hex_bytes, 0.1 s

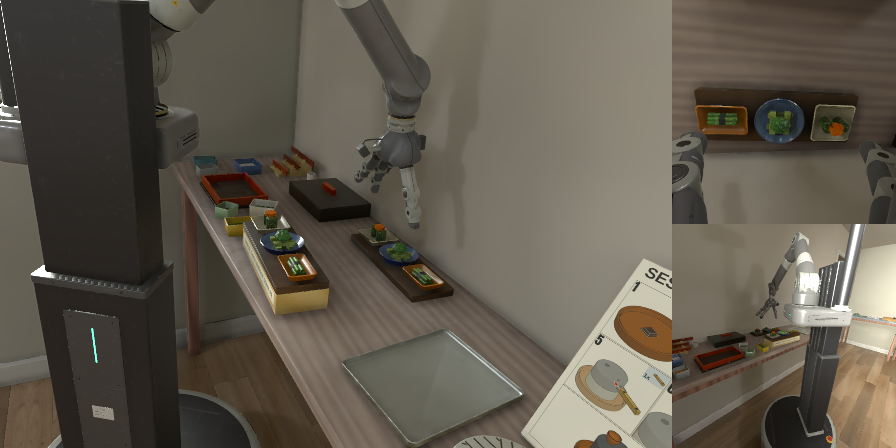R 170 403 1072, 6 99 10, -41 -7 91, 152, tips 0 -92 176, 30 123 159, 0 91 178, -30 125 157. Base. Camera 580, 4 40 91, 100 -9 0

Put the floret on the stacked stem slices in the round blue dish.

done
